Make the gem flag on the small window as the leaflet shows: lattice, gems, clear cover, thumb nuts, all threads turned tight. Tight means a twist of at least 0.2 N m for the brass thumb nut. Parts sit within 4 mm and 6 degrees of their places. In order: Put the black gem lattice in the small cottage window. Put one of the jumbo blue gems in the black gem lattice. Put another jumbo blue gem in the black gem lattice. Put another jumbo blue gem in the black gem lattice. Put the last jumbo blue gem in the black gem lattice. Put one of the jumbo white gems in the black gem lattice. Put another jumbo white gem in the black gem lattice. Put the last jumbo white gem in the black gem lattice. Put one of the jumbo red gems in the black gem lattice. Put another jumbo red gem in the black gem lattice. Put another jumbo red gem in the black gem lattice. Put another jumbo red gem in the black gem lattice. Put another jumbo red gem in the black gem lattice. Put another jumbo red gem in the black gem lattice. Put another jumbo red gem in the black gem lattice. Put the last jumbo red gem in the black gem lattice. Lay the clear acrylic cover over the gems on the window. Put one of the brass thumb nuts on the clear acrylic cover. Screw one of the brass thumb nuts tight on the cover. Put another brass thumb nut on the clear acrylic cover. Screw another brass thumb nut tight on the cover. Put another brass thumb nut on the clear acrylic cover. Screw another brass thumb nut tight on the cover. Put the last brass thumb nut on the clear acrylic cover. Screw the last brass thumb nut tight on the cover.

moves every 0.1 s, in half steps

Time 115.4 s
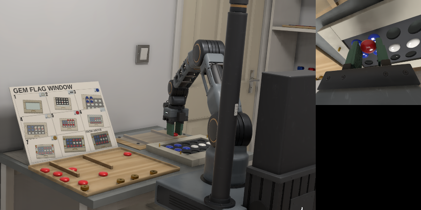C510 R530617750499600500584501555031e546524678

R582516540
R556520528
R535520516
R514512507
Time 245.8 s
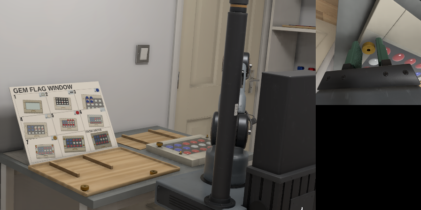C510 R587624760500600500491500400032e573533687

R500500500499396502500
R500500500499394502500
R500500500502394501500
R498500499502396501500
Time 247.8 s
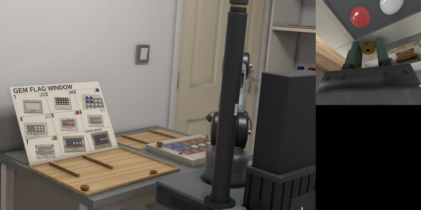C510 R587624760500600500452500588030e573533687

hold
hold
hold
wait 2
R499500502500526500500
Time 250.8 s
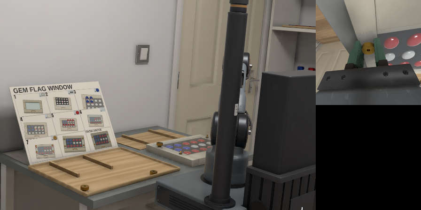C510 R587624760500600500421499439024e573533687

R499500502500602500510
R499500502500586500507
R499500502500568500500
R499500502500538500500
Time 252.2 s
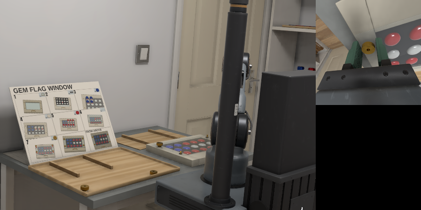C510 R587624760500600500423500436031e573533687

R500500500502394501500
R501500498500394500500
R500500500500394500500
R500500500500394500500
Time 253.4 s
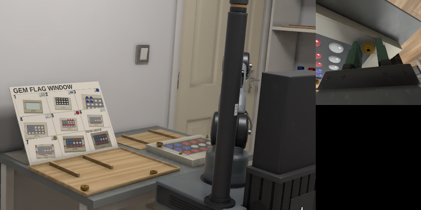C510 R587624760500600500600500490031e573533687

R500500500500394500500
R500500500500394500500
R500500500500396500500
R500500500500396500500
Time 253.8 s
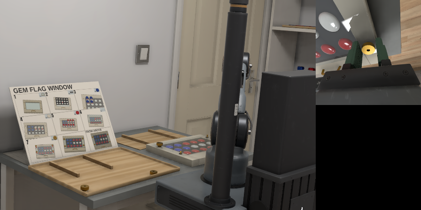C510 R587624760500600500577500564031e573533687

R500500500500396500500
R500500500500394500500
R500500500500394500500
R500500500500396500500
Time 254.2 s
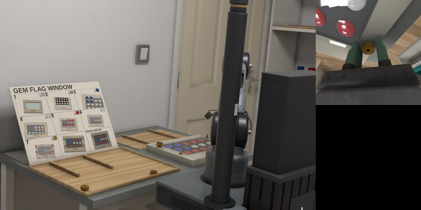C510 R587624760500600500510500600031e573533687

R500500500500398500489
R500500500500412500500
R500500500500430500500
R500500500500460500500
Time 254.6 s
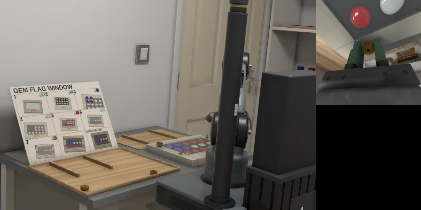C510 R587624760500600500453500588025e573533687

hold
hold
hold
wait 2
R499500502500526500500
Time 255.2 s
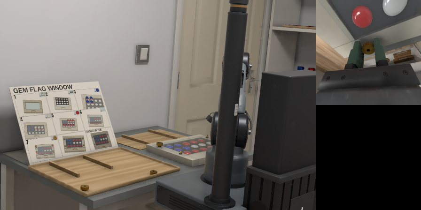C510 R587624760500600500451500587025e573533687

R499500502500556500500
R499500502500580500500
R499500502500596500500
R500500500500604500500
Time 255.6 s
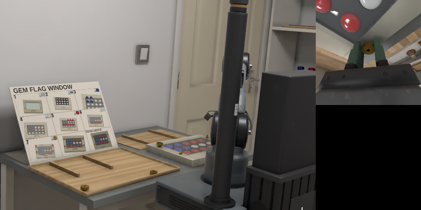C510 R587624760500600500502500600025e573533687

R500500500500608500500
R500500500500608500500
R499500502500606500500
R499500502500604500500
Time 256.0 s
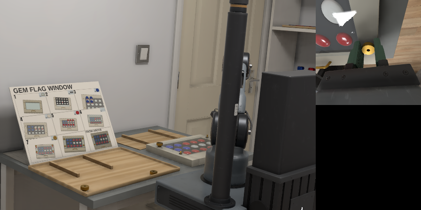C510 R587624760500600500573500568025e573533687

R499500502500604500500
R500500500500606500500
R500500500498606499500
R500500500498604499500
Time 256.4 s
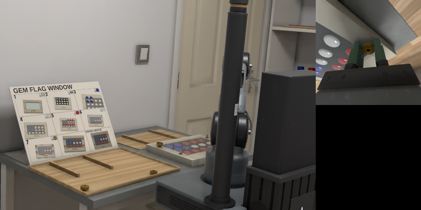C510 R587624760500600500600500497025e573533687

R499500502500604500500
R499500502500606500500
R499500502500606500500
R499500502500606500500
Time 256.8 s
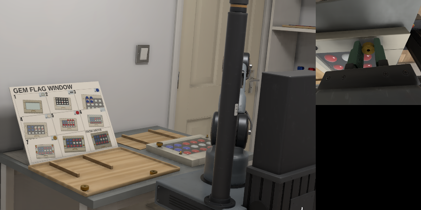C510 R587624760499600500569500427025e573533687

R499500502498604499500
R499500502498604499500
R499500502498606499500
R499500502501606498500
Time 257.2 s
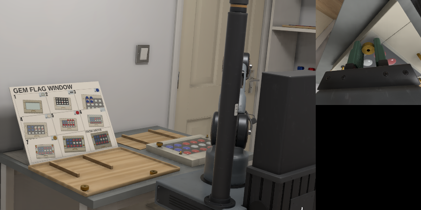C510 R587624760499600500497500400025e573534687

R499500502501604498500
R499500502500604500500
R499500502500606500500
R499500502500604500500
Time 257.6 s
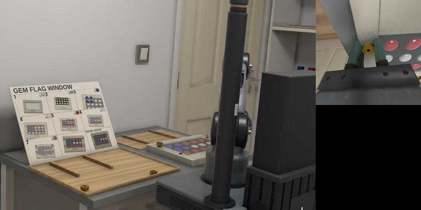C510 R587624760500600500428500431025e573533687

R499500502500602500510
R499500502500588500507
R499500502500568500500
R499500502500538500500
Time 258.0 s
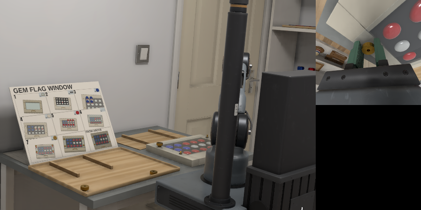C510 R587624760500600500401500488025e573533687

R499500502500514500500
hold
hold
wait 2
R500500500500472500500
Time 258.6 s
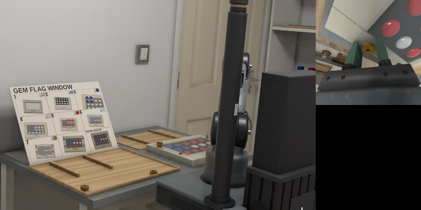C510 R587624760500600500400500494032e573533687

R500500500500442500500
R500500500500416500500
R500500500500402500500
R500500500500392500500
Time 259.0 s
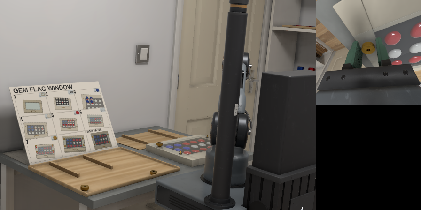C510 R587624760500600500419500441032e573534687

R500500500500390500500
R501500498500390500500
R501500498502390501500
R500500500501390503500
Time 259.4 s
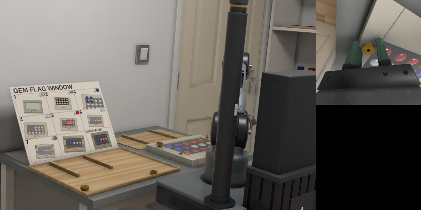C510 R587624760500600500487500401032e573533687

R500500500500390500500
R500500500500390500500
R500498500500390500500
R500500500500390500500
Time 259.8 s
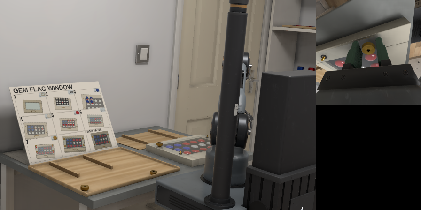C510 R587624760500600500564500423032e573533687

R500500500500392500500
R500500500500390500500
R500500500500390500500
R500500500500390500500
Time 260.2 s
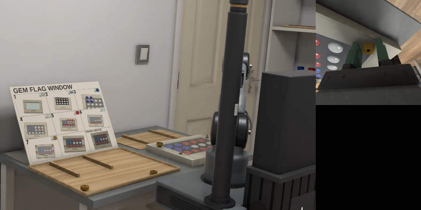C510 R587624760500600500600500494032e573533687

R499500502500390500500
R500500500500390500500
R500500500499390502500
R500498500499390502500
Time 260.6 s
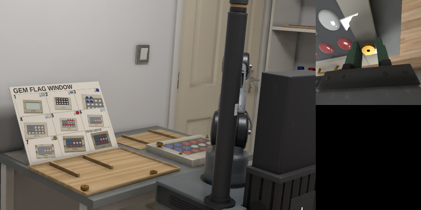C510 R587624760500600500573500569032e573534687

R500500500502392501500
R498500499502390501500
R500500500500392500500
R500500500500390500500
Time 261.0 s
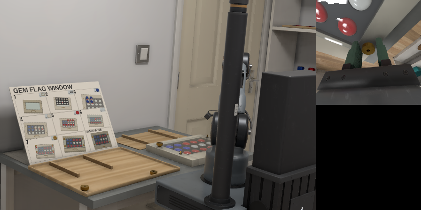C510 R587624760500600500500500600032e573533687

R500500500500390500500
R500500500502388501500
R500500500502392501468
R500500500500410500500
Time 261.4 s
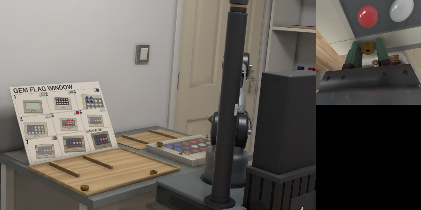C510 R587624760499600500428500569032e573533687

R500498500500430500500
R500500500500460500500
R500500500500486500500
hold
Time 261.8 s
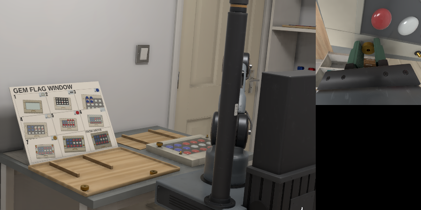C510 R587624760500600500409500542024e573533687

hold
hold
hold
R500500500500526500500
R500500500500556500500
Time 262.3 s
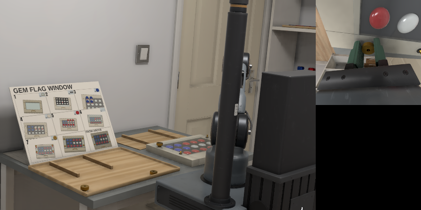C510 R587624760500600500415500553024e573533687

R500500500500580500500
R499500502500594500500
R499500502500602500500
R499500502500604500500
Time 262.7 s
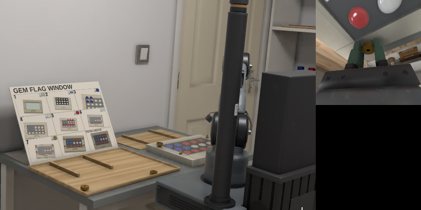C510 R587624760499600500469500595024e573533687

R499500502498604499500
R499500502498604499500
R499500502498606499500
R499500502498604499500
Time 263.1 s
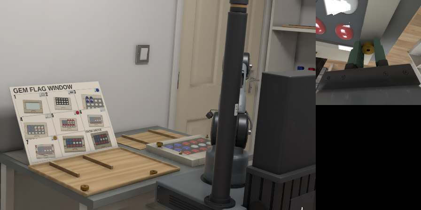C510 R587624760500600500545500589024e573533687

R499500502498604499500
R499500502500604500500
R499500502500604500500
R499500502500604500500
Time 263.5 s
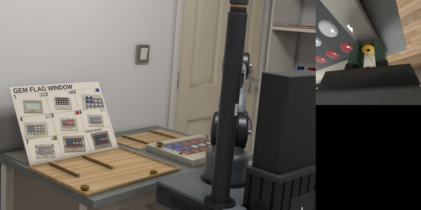C510 R587624760500600500594500533024e573533687

R499500502500604500500
R499500502500602500500
R499500502500588500500
R499500502500570500500
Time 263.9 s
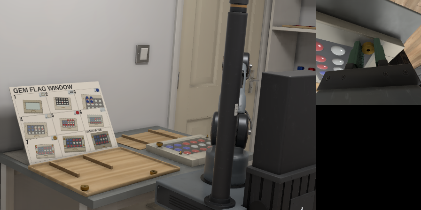C510 R587624760500600500594500465024e573533687

R499500502500554500500
R499500502500546500500
R499500502500542500500
R499500502498542499500
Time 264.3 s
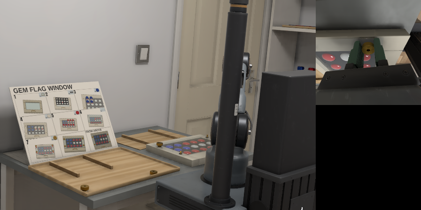C510 R587624760500600500576500435024e573533687

R499500502498542499500
R499500502500542500500
R499500502500542500500
R499500502500542500500
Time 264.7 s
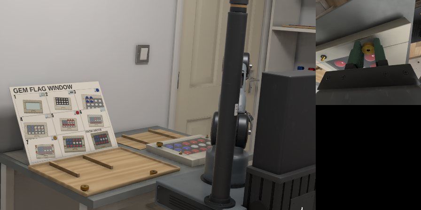C510 R587624760500600500552500415024e573533687

R499500502500542500500
R499500502500542500500
R500500500500542500500
R500500500498540499500
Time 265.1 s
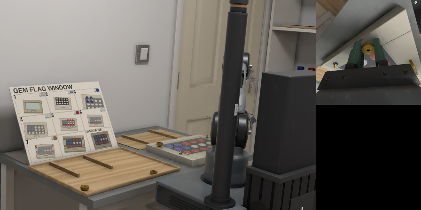C510 R587624760500600500524500403024e573533687

R500500500498532499500
R499500502500522500500
R499500502500516500500
R499500502500514500500
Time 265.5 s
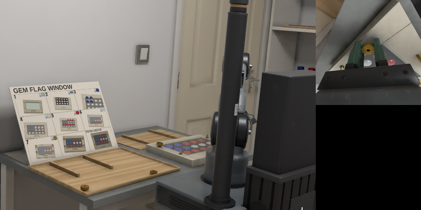C510 R587624760500600500509500400024e573534687

R500500500500516500500
R500500500500516500500
R500500500500516500500
R500500500500494500500
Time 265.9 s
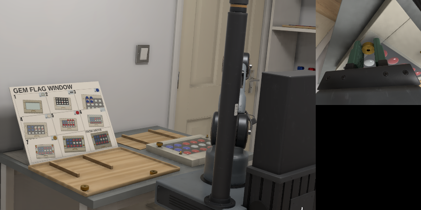C510 R587624760500600500500500400024e573533687

hold
hold
hold
hold
R500500500500506500500
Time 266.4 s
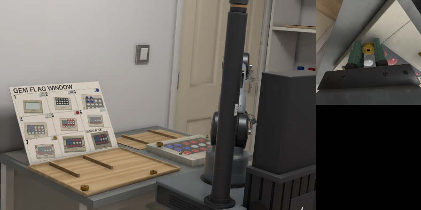C510 R587624760500600500504500400024e573533687

R500500500500514500500
R500500500500524500500
R500500500500530500500
R500500500500528500500
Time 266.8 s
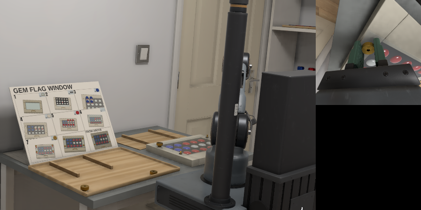C510 R587624760500600500488500401024e573533687

R500500500500522500510
R500500500500514500500
hold
hold
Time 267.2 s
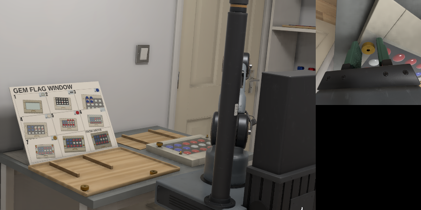C510 R587624760500600500481500402034e573533687

R500498500
R497484498500498500500
R494470491500494500500
R478462471500478500500
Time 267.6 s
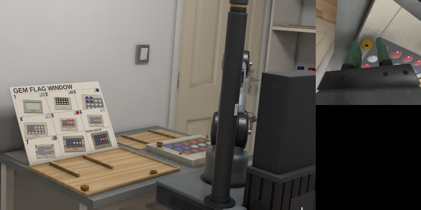C510 R586620759500600500484500401034e572531686

R458466451500462500500
R443478434500448500500
R439492426498442499500
R435498421498438499500
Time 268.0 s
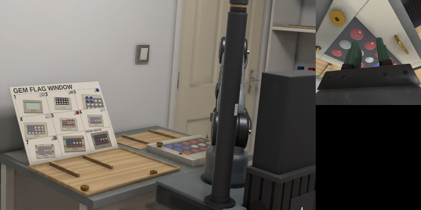C510 R574616745500600500523500403034e567520676

R435500421499438502500
R435500421499436502500
R437500422500438500500
R433500420500438500500
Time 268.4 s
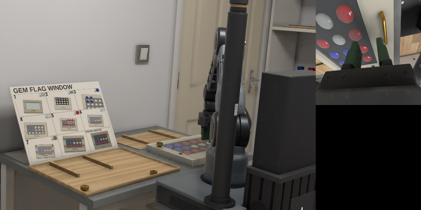C510 R560617728501600501565500424034e561512665

R433500420499438502500
R437500422499438502500
R437500422497438501500
R435500424498438499500
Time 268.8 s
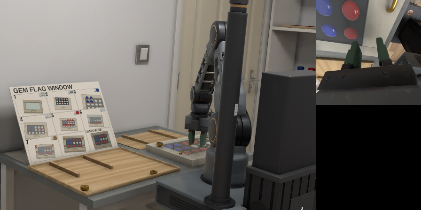C510 R545617711501600500592499461034e557507654

R434500422500438500500
R435500421499438502500
R437500422499438502500
R434500422499438502500
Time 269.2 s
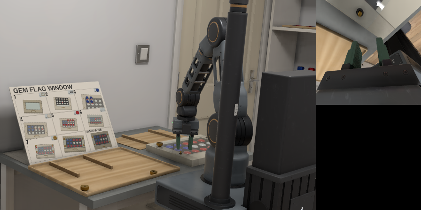C510 R531617694500600501600499507034e554504643

R434498422499438502500
R435498424497438501500
R435500424497438501500
R434506422499440502500
